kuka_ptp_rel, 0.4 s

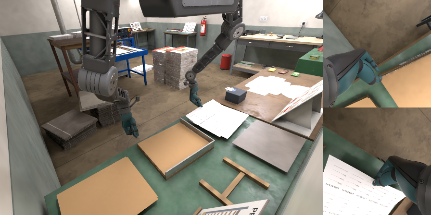R joints 9 47 -69 77 49 -58 39, 159 -329 881, -82 -2 -57, 57 -9 -82, 0, tips 15 39 126, 17 54 126, 6 44 74, -10 40 66. L joints 3 17 -45 67 25 -75 34, 207 160 873, -82 4 -57, -57 -5 82, 7, tips 15 -31 124, 15 -62 125, 7 -44 75, -10 -40 66. Torso joints 723. Base. Camera -438 484 1465, 67 -53 -51, -64 -77 -4

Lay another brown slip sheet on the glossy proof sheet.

R: PTP_REL {A1 -1.38, A2 13.34, A3 -0.34, A4 21.84, A5 0.62, A6 -5.75, A7 8.39}
R: SET_thumb({thumb_x 0.0, thumb_y 3.9, thumb_z -2.0})
R: SET_index({index_x 0.3, index_y -3.8, index_z -1.0})
R: SET_middle({middle_x 0.0, middle_y -0.1, middle_z -3.0})
R: SET_ring({ring_x 0.0, ring_y 0.1, ring_z -4.3})
L: PTP_REL {A1 -6.77, A2 8.90, A3 2.90, A4 4.29, A5 3.30, A6 5.37, A7 -3.35}
L: GRIP(7.1)
